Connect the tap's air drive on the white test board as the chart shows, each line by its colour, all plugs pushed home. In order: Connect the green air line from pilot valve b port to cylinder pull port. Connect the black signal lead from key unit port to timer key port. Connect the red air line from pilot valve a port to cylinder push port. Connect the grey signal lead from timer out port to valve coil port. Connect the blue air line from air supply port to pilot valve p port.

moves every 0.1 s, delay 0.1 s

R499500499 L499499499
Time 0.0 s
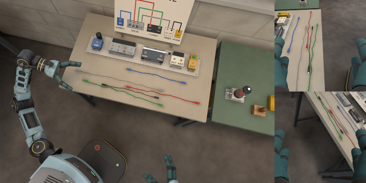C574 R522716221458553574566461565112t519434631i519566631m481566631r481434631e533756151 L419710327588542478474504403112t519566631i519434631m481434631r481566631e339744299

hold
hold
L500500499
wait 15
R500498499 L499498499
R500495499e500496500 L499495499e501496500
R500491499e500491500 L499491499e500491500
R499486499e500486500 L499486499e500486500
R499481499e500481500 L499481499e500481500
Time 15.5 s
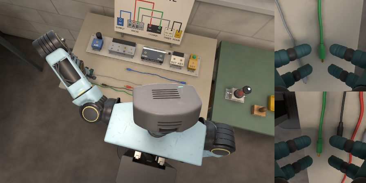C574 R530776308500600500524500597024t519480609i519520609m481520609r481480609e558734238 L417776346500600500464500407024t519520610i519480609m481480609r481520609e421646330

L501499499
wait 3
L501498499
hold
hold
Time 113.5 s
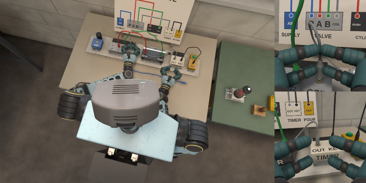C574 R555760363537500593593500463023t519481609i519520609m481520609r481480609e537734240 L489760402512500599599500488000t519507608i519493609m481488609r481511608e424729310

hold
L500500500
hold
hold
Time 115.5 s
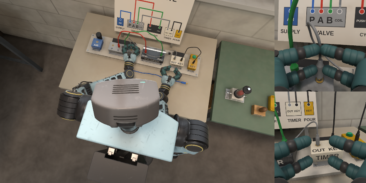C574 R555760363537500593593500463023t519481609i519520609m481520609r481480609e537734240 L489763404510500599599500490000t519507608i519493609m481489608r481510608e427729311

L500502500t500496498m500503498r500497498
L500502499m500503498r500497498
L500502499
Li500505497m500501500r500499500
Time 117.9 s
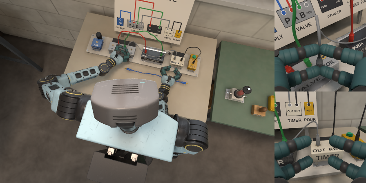C574 R555760363537500593593500463023t519481609i519520609m481520609r481480609e537734240 L481757391562528573571521432000t519505609i519493610m481493607r481506607e391710312

L491500487493523511500
L491500487493523511500
L490501488494522511500i500508495
L490501488494521512500
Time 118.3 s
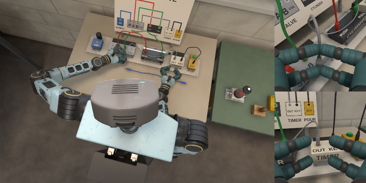C574 R555760363537500593593500463023t519481609i519520609m481520609r481480609e537734240 L479758386574541554549523416000t519505609i519493610m481493607r481506607e385700315

L491502488495520514500
R501500499 L492502488496518517500
L492502488497516519500
L491503489497515521500
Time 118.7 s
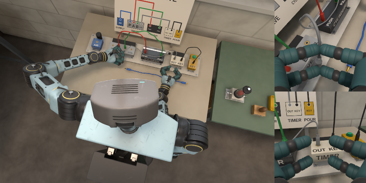C574 R555760363537500593593500463023t519481609i519520609m481520609r481480609e537734240 L476759382576555535526524407000t519506609i519493610m481493607r481506607e384691320

L490503489498514522500
L490504490498514522500
L491505490499513522500
L492505490498513522500
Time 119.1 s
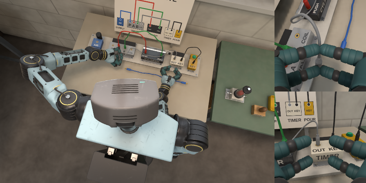C574 R555760363537500593593500463023t519481609i519520609m481520609r481480609e537734240 L473761378566572522505526403000t519506609i519493610m481493607r481506607e385681325

L492506489499513522500
L492506489499514522500
L492507489499514522500
L492508490498514522500
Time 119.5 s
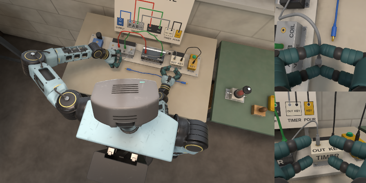C574 R555760363537500593593500463023t519481609i519520609m481520609r481480609e537734240 L470763374550586513485523404000t519506609i519493610m481493607r481506607e387678329

L493509489498514522500
L493510489498514521500e520495518
L493511489499514521500
L492513489499513521500
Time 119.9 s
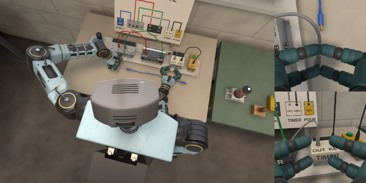C574 R555760363537500593593500463023t519481609i519520609m481520609r481480609e537734240 L467767371530595504465516408000t519506609i519493610m481493607r481506607e392677333

L492516489499513521500
L492520488499513521500
L492526488499512518500
L492533488500508512500
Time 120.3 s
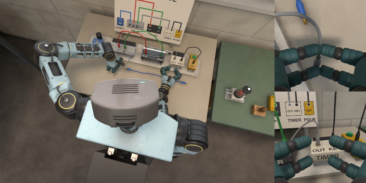C574 R555760363537500593593500463023t519481609i519520609m481520609r481480609e537734240 L463773367508600500449504414000t519506609i519493610m481493607r481506607e399677339

L493537489500504507500
L494535492
L497527495t500498498i500505496m500501500r500499500e510513502
L499516497t500509504i500493503m500490506r500510506e507506502
